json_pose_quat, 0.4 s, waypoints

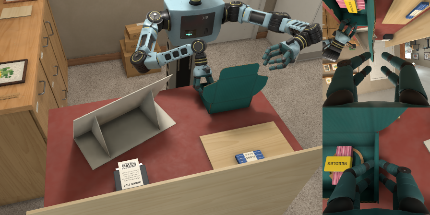R 541 -96 59, 58 1 -82, 1 -100 0, 3, tips 19 -9 130, 19 10 130, -19 10 130, -19 -9 130. L 631 131 264, 18 -91 -37, 98 17 7, 21, tips 19 19 131, 19 -19 131, -19 -19 131, -19 19 131. Base. Camera 1436 -525 975, -67 16 -72, 24 97 0
{"right": {"position": [0.541, -0.096, 0.059], "rotation": [0.001, -0.953, -0.007, -0.303], "gripper": 0.003, "thumb": [0.019, -0.009, 0.130], "index": [0.019, 0.010, 0.130], "middle": [-0.019, 0.010, 0.130], "ring": [-0.019, -0.009, 0.130]}, "left": {"position": [0.631, 0.131, 0.264], "rotation": [0.447, 0.547, 0.620, -0.341], "gripper": 0.021, "thumb": [0.019, 0.019, 0.131], "index": [0.019, -0.019, 0.131], "middle": [-0.019, -0.019, 0.131], "ring": [-0.019, 0.019, 0.131]}, "base": [0.000, 0.000, 0.000]}

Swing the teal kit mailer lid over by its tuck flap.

{"right": {"position": [0.541, -0.098, 0.060], "rotation": [0.003, -0.953, -0.006, -0.304], "gripper": 0.000, "thumb": [0.019, 0.018, 0.112], "index": [0.019, -0.029, 0.099], "middle": [-0.019, -0.030, 0.100], "ring": [-0.019, 0.029, 0.100]}, "left": {"gripper": 0.022}}
